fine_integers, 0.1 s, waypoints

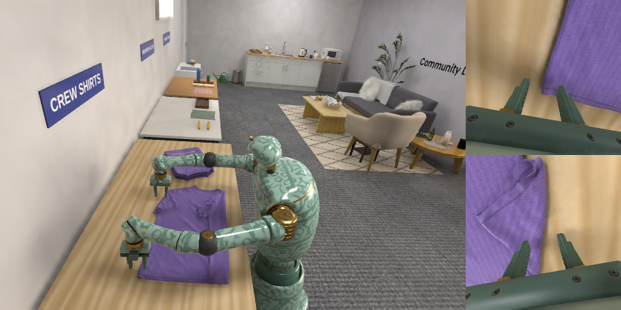R 683 -236 829, 0 1 -100, 100 0 0, 46. L 700 251 829, -1 0 -100, -100 0 1, 46. Base. Camera 453 1035 1781, -11 -88 -46, -99 7 9
68252,-23644,82935,-22205,-22104,-196,4596,69995,25079,82923,22145,-22239,-149,4620,0,0,0

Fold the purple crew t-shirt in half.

68295,-23598,81027,-22228,-22114,-104,4596,70049,25155,80979,22165,-22268,-122,4620,-78,40,0
